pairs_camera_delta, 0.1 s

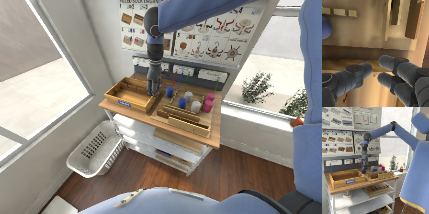R -35 -91 669, -4 71 70, -38 64 -67, 9, tips 0 -16 176, 15 15 178, -15 15 178. Camera 547, 0 -68 -73

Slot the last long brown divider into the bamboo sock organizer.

position x=+22 y=+36 z=-30 rotation rx=-0.5 ry=+0.6 rz=+0.1 grip=-1 thumb thumb_x=+0 thumb_y=+0 thumb_z=+0 index index_x=+0 index_y=+0 index_z=+0 middle middle_x=+0 middle_y=+0 middle_z=+0
